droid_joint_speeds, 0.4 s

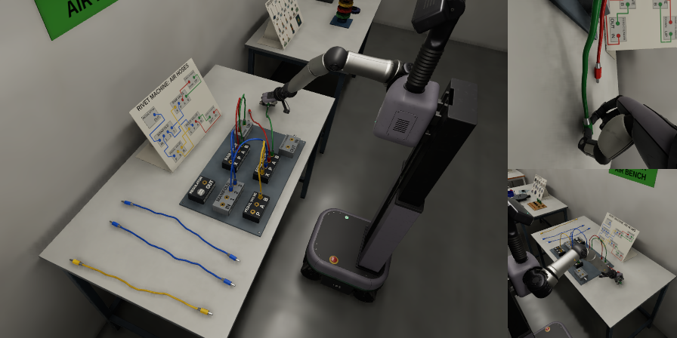R joints 105 -14 -15 77 23 13 -34, 630 -190 7, 13 -46 -88, 96 28 0, 3, tips 14 27 91, 16 48 92, 6 37 54, -8 34 48. Torso joints 824. Base. Camera 183 1124 1118, 23 -61 -76, -92 -40 4

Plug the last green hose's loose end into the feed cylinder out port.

[0.51, 0.25, 0.30, 0.38, -0.22, 0.08, 0.05, 1.00, -0.002, -0.015, 0.013, -0.005, 0.015, 0.016, 0.000, 0.003, -0.005, 0.000, 0.002, -0.005, 0.000, 0.000, 0.000, 0.000]
